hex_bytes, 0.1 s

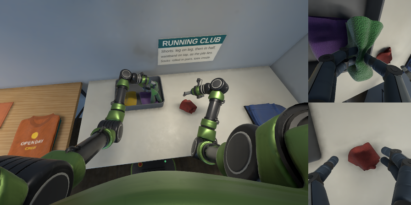R 272 730 464, -4 94 34, 100 4 1, 89, tips 0 -54 145, 12 52 147, -12 52 147. L -16 739 525, 46 89 7, 87 -46 14, 4, tips 0 11 142, 12 -10 144, -12 -10 144. Base. Camera 1687, 0 88 48, 100 0 0

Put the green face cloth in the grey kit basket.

8008008008008008004A08008008008008008008008008007FD79D8017C77FE804FFF800800800800800800800800800800800800
